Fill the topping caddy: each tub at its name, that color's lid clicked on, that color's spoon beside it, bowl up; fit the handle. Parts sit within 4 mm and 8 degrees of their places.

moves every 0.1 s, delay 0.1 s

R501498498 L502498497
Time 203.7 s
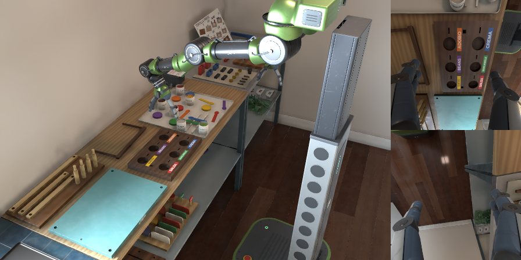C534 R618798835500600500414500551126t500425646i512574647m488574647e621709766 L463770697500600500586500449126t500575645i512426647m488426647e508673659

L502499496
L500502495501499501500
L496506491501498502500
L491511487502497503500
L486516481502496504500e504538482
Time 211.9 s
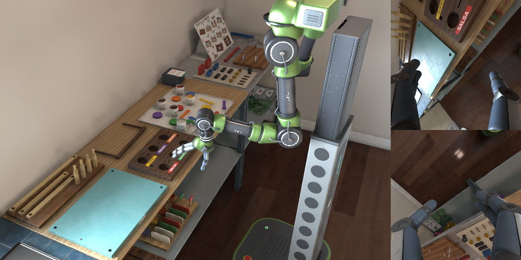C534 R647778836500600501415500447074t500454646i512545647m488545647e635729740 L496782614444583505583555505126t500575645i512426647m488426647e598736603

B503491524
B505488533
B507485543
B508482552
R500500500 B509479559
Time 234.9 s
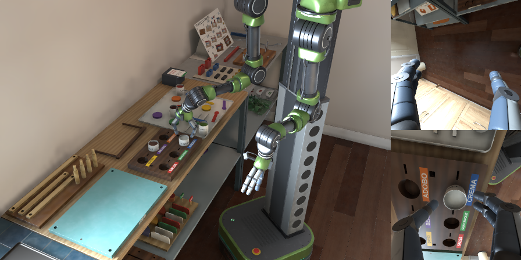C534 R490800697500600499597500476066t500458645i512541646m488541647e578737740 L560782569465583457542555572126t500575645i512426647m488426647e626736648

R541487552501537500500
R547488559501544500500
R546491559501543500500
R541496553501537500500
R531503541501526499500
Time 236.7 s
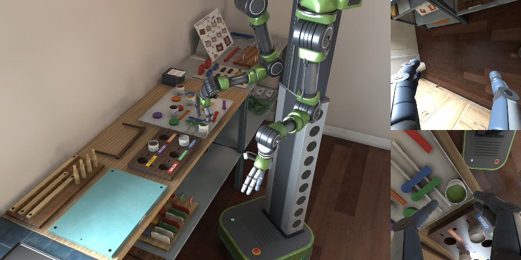C534 R514799728500600500555500417066t500458645i512541646m488541647e601730748 L560782569465583457542555572126t500575645i512426647m488426647e626736648

R501509500
R501519501
R501525501
R501524501t500504500i500496500m500496500
R501520500t500505500i500495500m500495500
R501516500t500505500i500495500m500495500
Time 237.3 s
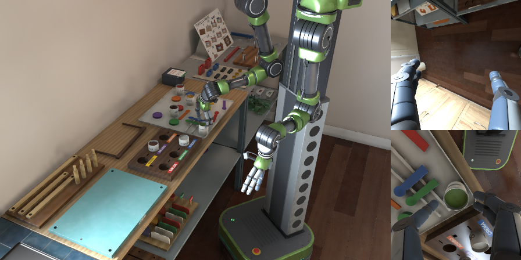C534 R514806728500600500555500417065t500458645i512540646m488540647e600731747 L560782569465583457542555572126t500575645i512426647m488426647e626736648

Rt500505500i500495500m500495500
Rt500505500i500495500m500495500
Rt500505500i500495500m500495500
Rt500505500i500495500m500495500
Rt500505500i500495500m500495500
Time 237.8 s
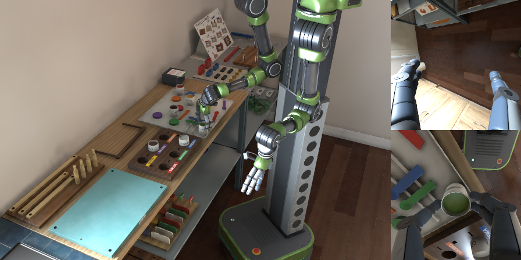C534 R514810728500600500555500417048t500467646i512532647m488532647e599731747 L560782569465583457542555572126t500575645i512426647m488426647e626736648

Rt500499500i500501500m500499500
Rt500504499i500497499m500497499
Rt500509498i500494499m500494499
Rt500513497i500491498m500492498
Rt500511497
R501490500t500511497i500491498m500491498
R501480500
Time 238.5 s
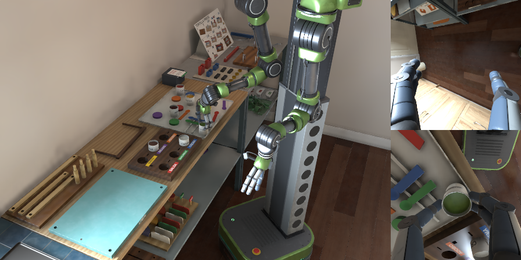C534 R514810728500600500555500417045t500469645i512531646m488531646e600731747 L560782569465583457542555572126t500575645i512426647m488426647e626736648

R500472500t500510498
R500469501i500490498
R500472500
R500476499500498500500
R496477492500495500500
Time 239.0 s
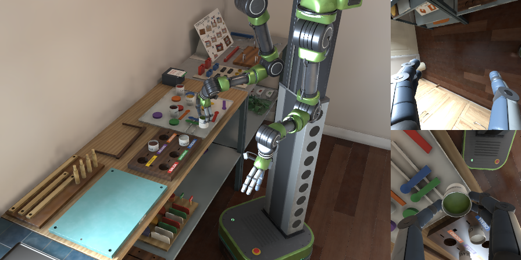C534 R514799728500600500556500417045t500469645i512531646m488531646e602730748 L560782569465583457542555572126t500575645i512426647m488426647e626736648

R490476484500491500500
R480479469500485500500
R472485457500479499500
R466492448500475499500
R464497444499473499500
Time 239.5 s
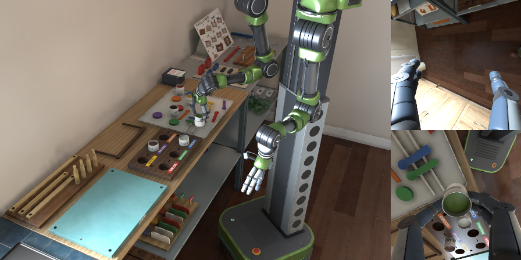C534 R505790714501600501574500433045t500469645i512531646m488531646e591734748 L560782569465583457542555572126t500575645i512426647m488426647e626736648

R464499443499473500500
R464500443499473500500
R464500443499472500500
R464501443499472500500
R464503444499473500500
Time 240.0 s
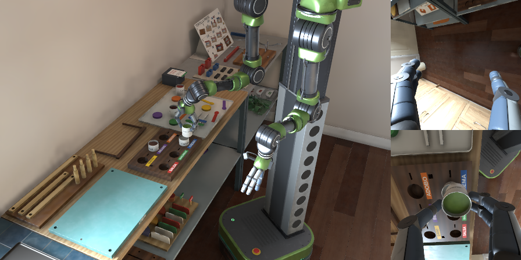C534 R490790692501600501594499465045t500469645i512531646m488531646e576738740 L560782569465583457542555572126t500575645i512426647m488426647e626736648

R465506446499475500500
R471513455499480500500
R479519466499487500500
R488523480
R495522491499498501500
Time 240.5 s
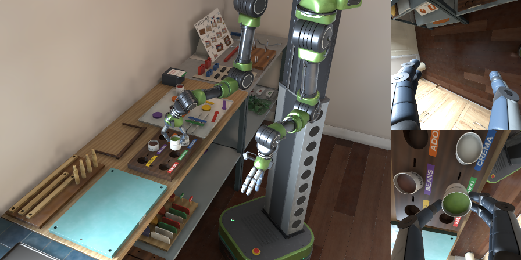C534 R477796671502600501600498495045t500469645i512531646m488531646e560738727 L560782569465583457542555572126t500575645i512426647m488426647e626736648

R500515499
R501507501
hold
hold
hold
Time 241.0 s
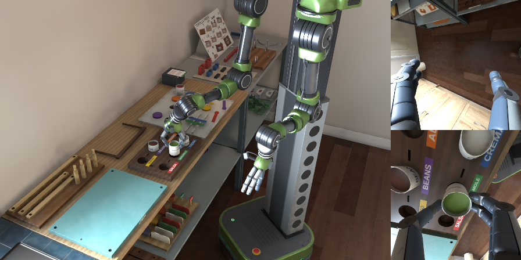C534 R476801670501600500600499496045t500469645i512531646m488531646e558738725 L560782569465583457542555572126t500575645i512426647m488426647e626736648

R501502501
R501505501
R501508501
R501508500
R501510500
R501512500
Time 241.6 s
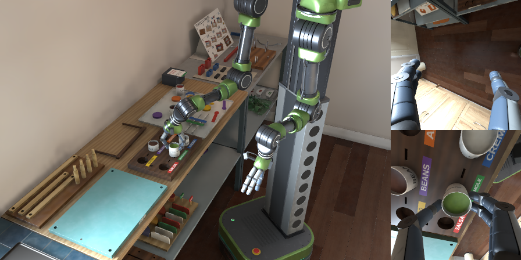C534 R476804669501600500600499496045t500469645i512531646m488531646e558738725 L560782569465583457542555572126t500575645i512426647m488426647e626736648

R501513501
R501511501
R501507501
hold
hold
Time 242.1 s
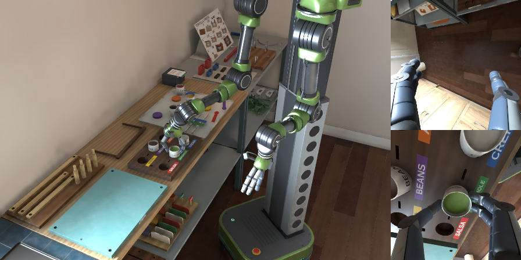C534 R476809670501600500600499496045t500469645i512531646m488531646e558738725 L560782569465583457542555572126t500575645i512426647m488426647e626736648

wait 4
R501499501
hold
hold
Rt500505499i500495499m500495499
Rt500499500i500499500m500499500
Rt500499500i500502500m500502500
Rt500498500i500503500m500503500
Rt500497500i500504500m500504500
Rt500496500i500504500m500504500
hold
hold
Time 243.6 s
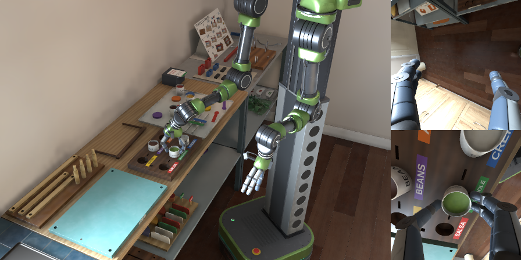C534 R476809670501600500600499496055t500464645i512536646m488535647e558738725 L560782569465583457542555572126t500575645i512426647m488426647e626736648

Rt500498500m500502500
hold
R501495501t500495500i500504500m500505500
R501487501
R501482501i500504500
R501481501
R500484504
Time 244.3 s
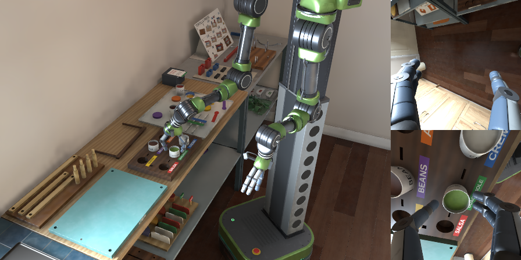C534 R477805670501600500600499496065t500458645i512540646m488540646e558738725 L560782569465583457542555572126t500575645i512426647m488426647e626736648

R500486510
R499488524500503500500
R499489540500508500500
R499491556500513500500
R498493567500518500500
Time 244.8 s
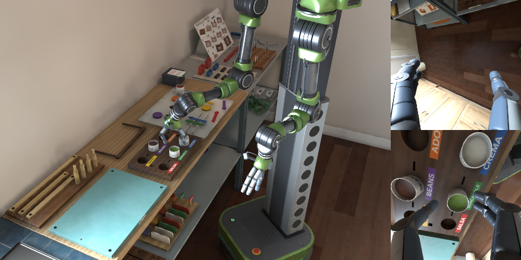C534 R476799679501600500600499491065t500458645i512541646m488541646e563738730 L560782569465583457542555572126t500575645i512426647m488426647e626736648

R498495573501522500500
R497496576501524500500
R497496576501525500500
R497495576501525501500
R498495576501525501500
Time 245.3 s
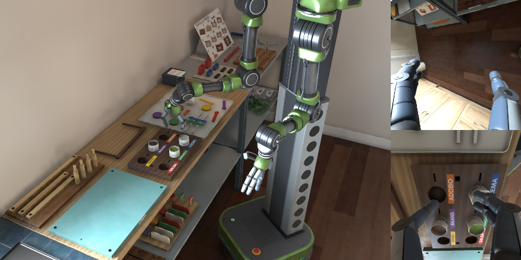C534 R474797708501600499592498462065t500458645i512541646m488541646e570738734 L560782569465583457542555572126t500575645i512426647m488426647e626736648

R498495576501524501500
R498496576501524500500
R498496576501524500500
R497496576501524500500
R497497576501524500500
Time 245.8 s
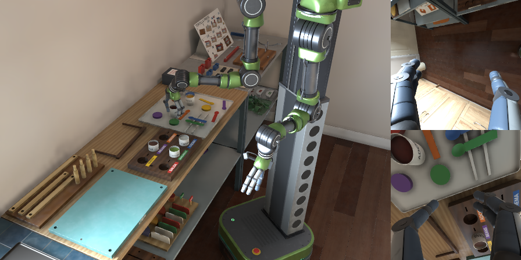C534 R473795744501600499570499428066t500458645i512541646m488541646e571738732 L560782569465583457542555572126t500575645i512426647m488426647e626736648

R497498571501520500500
R498502561502514500500
R498506546502508500500
R499512528
R500511514
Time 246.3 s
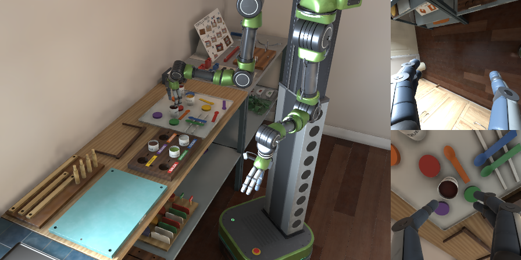C534 R472796769500600499551499414066t500458645i512541646m488541646e564738733 L560782569465583457542555572126t500575645i512426647m488426647e626736648

hold
R501502501
hold
hold
hold
R501509500
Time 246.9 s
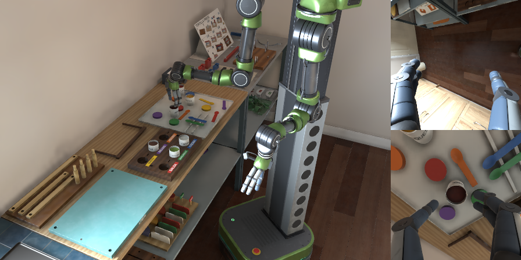C534 R471799773501600500550500414066t500458645i512541646m488541646e563738734 L560782569465583457542555572126t500575645i512426647m488426647e626736648

R501518499
R501524499
R501524499500500501500t500505500i500496500m500496500
R501520500i500495500m500495500
R501515500t500505500i500495500m500495500
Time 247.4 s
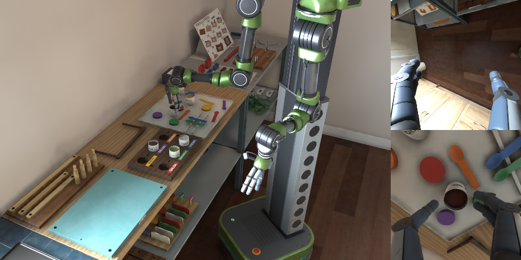C534 R471806772501600500551500414064t500459645i512540646m488540646e562738734 L560782569465583457542555572126t500575645i512426647m488426647e626736648

R501509500t500505500i500495500m500495500
R501504500t500505500i500495500m500495500
Rt500505500i500495500m500495500
Rt500505500i500495500m500495500
Rt500504500i500495500m500495500
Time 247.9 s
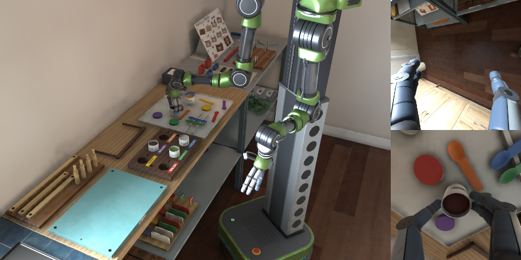C534 R471810772500600500551500414049t500467645i512533646m488533647e562738734 L560782569465583457542555572126t500575645i512426647m488426647e626736648

Rt500501500i500499500m500499500
Rt500505499i500497499m500497499
Rt500509498i500494499m500494499
Rt500511497i500492498m500492498
R501497500
R501490500t500510498i500491498m500491498
R501482500
R501479500
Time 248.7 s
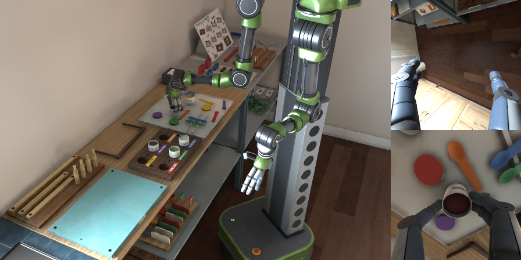C534 R471810772500600500551500414045t500469645i512531646m488531646e562738734 L560782569465583457542555572126t500575645i512426647m488426647e626736648

R501481499
R500484491499499500500
R497486480499496500500
R494487462500491500500
R492489446500485499500
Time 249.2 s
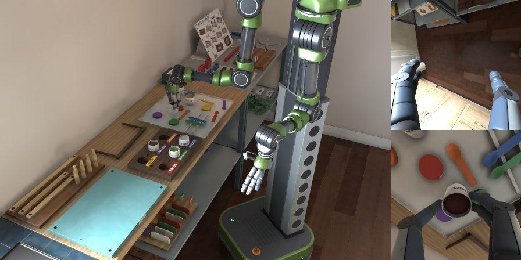C534 R471802770500600500552500414045t500469645i512531646m488531646e563738733 L560782569465583457542555572126t500575645i512426647m488426647e626736648

R491491435500481499500
R490493430499478500500
R489494429499477500500
R489494428499477500500
R489494428499477500500
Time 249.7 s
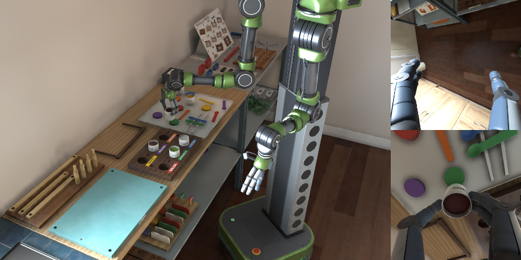C534 R466798743501600500573500432045t500469645i512531646m488531646e565738733 L560782569465583457542555572126t500575645i512426647m488426647e626736648

R489495429499478500500
R490498434499481500500
R491502443498485500500
R494508460
R497512477499496500500
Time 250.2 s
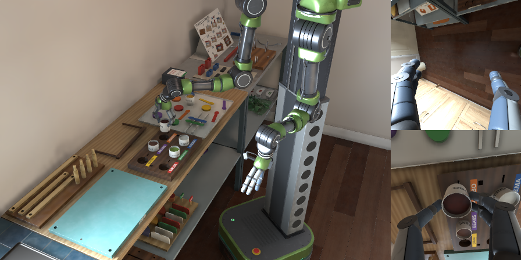C534 R461798711501600500591499459045t500469645i512531646m488531646e559738730 L560782569465583457542555572126t500575645i512426647m488426647e626736648

R499509491
hold
R501501500
hold
hold
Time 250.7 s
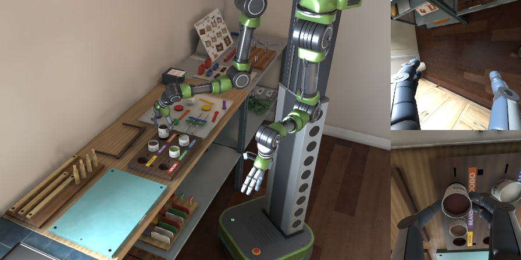C534 R461801707501600500592499461045t500469645i512531646m488531646e557738729 L560782569465583457542555572126t500575645i512426647m488426647e626736648

hold
R501502500
R501505501
R501508501
R501509501
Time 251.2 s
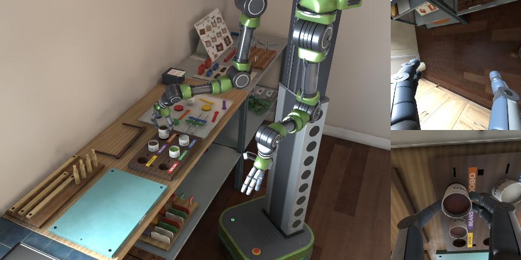C534 R461802707501600500592499461045t500469645i512531646m488531646e557738729 L560782569465583457542555572126t500575645i512426647m488426647e626736648

R501510500
R501512500
R501513500
R501512501
R501507501
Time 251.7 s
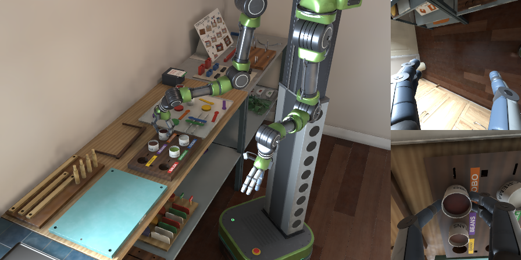C534 R461808707501600500592499460045t500469645i512531646m488531646e557738729 L560782569465583457542555572126t500575645i512426647m488426647e626736648

hold
R501500500
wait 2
Rt500505499i500495499m500496499
Rt500499500i500499500m500499500
Rt500498500i500502500m500502500
Rt500498500i500503500m500503500
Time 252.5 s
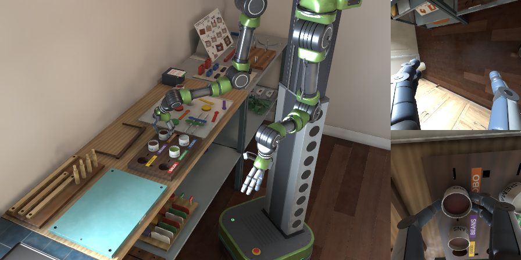C534 R461809707501600500592499461047t500467645i512531646m488531646e557738729 L560782569465583457542555572126t500575645i512426647m488426647e626736648

Rt500497500i500504500m500504500
Rt500497500i500504500m500504500
Rt500497500
hold
Rt500498500
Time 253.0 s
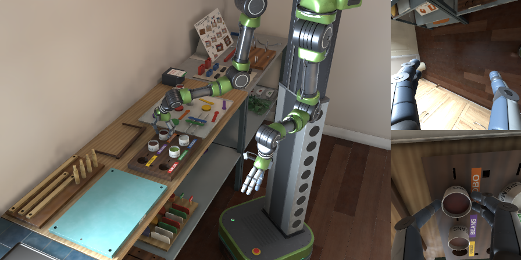C534 R461809707501600500592499461056t500463645i512536646m488536646e557738729 L560782569465583457542555572126t500575645i512426647m488426647e626736648

Rm500501500
R500495501t500495500i500505500m500505500
R500487501
R501482500i500504500
R501481500
R503484504
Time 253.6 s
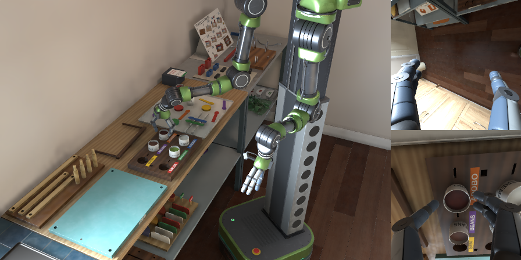C534 R461805707501600499592499460065t500459645i512541646m488540646e557738729 L560782569465583457542555572126t500575645i512426647m488426647e626736648

R504486510
R509488523500504500500
R514489539500508500500
R519491554500514500500
R523493564501519500500
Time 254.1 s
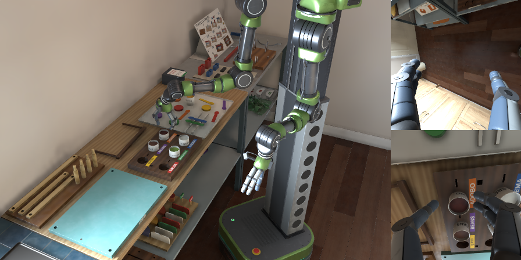C534 R464799716501600499589499455065t500459645i512541646m488541646e561738731 L560782569465583457542555572126t500575645i512426647m488426647e626736648

R525494569501522500500
R526495571501524500500
R526496572501525500500
R526496572501525500500
R525495572501525500500
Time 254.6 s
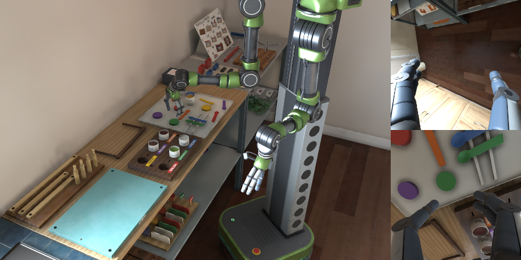C534 R474797746501600499569499428065t500459645i512541646m488541646e572738733 L560782569465583457542555572126t500575645i512426647m488426647e626736648

R526496572501525500500
R526495572501525500500
R526495572501525500500
R525495572501525500500
R525496572501524500500
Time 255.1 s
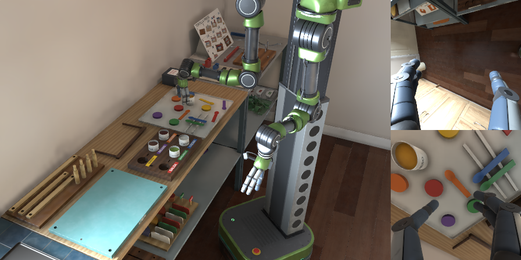C534 R485795778500600499538499407065t500459645i512541646m488541646e573738730 L560782569465583457542555572126t500575645i512426647m488426647e626736648

R523499568501520500500
R521502559501514500500
R516507544501508499500
R510511527
R505511513
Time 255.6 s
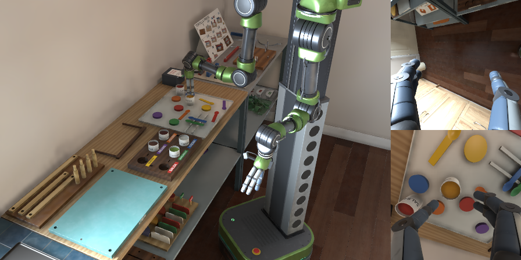C534 R494796803500600499514499401065t500459645i512541646m488541646e565738733 L560782569465583457542555572126t500575645i512426647m488426647e626736648

R502507505
hold
hold
hold
hold
R501509500
